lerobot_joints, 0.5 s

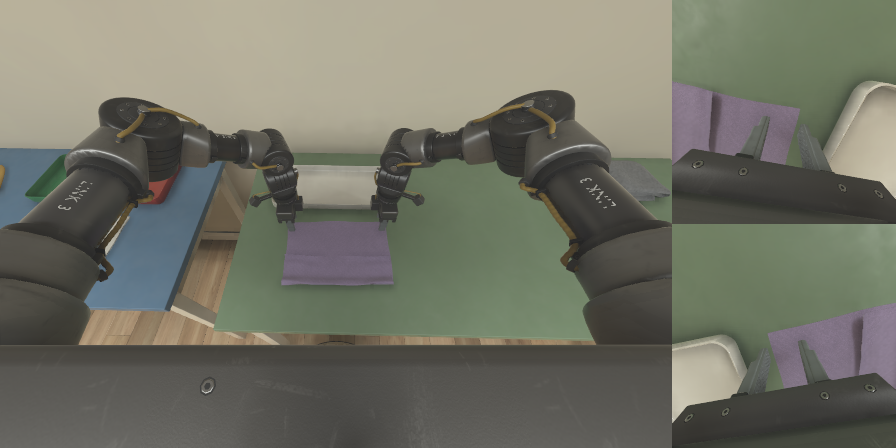R joints 85 11 -124 75 -55 4 66, 558 -148 37, -1 0 -100, -100 0 1, 40. L joints 83 11 -120 75 -58 2 66, 555 142 37, -1 -1 -100, 100 1 -1, 40. Torso joints 818. Base. Head 0 57. Camera 121 0 700, 54 0 -84, 0 -100 0
{"right_j1.pos": 85.0, "right_j2.pos": 10.9, "right_j3.pos": -123.6, "right_j4.pos": 74.9, "right_j5.pos": -55.4, "right_j6.pos": 4.4, "right_j7.pos": 66.5, "right_grip.pos": 37, "left_j1.pos": 83.3, "left_j2.pos": 11.3, "left_j3.pos": -119.7, "left_j4.pos": 74.6, "left_j5.pos": -58.3, "left_j6.pos": 2.3, "left_j7.pos": 66.0, "left_grip.pos": 36, "t1.pos": 818.1, "forward.pos": 0.0, "left.pos": 0.0, "turn_left.pos": 0.0, "pan.pos": 0.0, "tilt.pos": 57.3}

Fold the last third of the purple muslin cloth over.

{"right_j1.pos": 81.7, "right_j2.pos": 9.5, "right_j3.pos": -124.4, "right_j4.pos": 70.2, "right_j5.pos": -53.4, "right_j6.pos": 3.8, "right_j7.pos": 64.2, "right_grip.pos": 37, "left_j1.pos": 80.3, "left_j2.pos": 10.0, "left_j3.pos": -120.7, "left_j4.pos": 69.7, "left_j5.pos": -56.2, "left_j6.pos": 2.0, "left_j7.pos": 63.5, "left_grip.pos": 36, "t1.pos": 818.0, "forward.pos": 0.0, "left.pos": 0.0, "turn_left.pos": 0.0, "pan.pos": -0.2, "tilt.pos": 57.3}
